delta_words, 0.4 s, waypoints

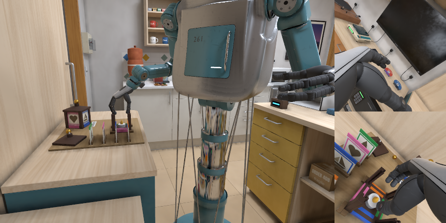R -237 264 1007, 0 100 0, -98 0 -22, 47, tips 15 16 124, 24 77 125, 7 78 125. L 255 49 446, -91 15 38, 36 -16 92, 96, tips 15 12 123, 21 -106 124, 4 -106 125. Base. Camera 375, 0 25 97, 100 -1 0

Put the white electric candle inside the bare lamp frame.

R left 1 down 68 away 5 tipaway 0 open 5t500497500i500503500m500502500 L right 0
